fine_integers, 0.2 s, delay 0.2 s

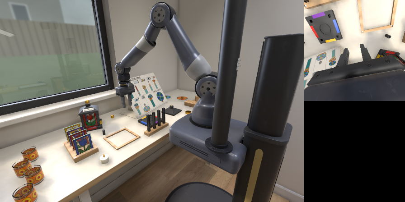R 499 162 146, 0 -1 -100, -10 99 -1, 37. Base. Camera -219 605 451, 70 -63 -33, -68 -73 -5
49903,16242,14594,-1602,31342,-123,3717,0,0,0

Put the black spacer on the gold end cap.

51734,27508,12197,-554,31414,36,3717,-3,-6,1
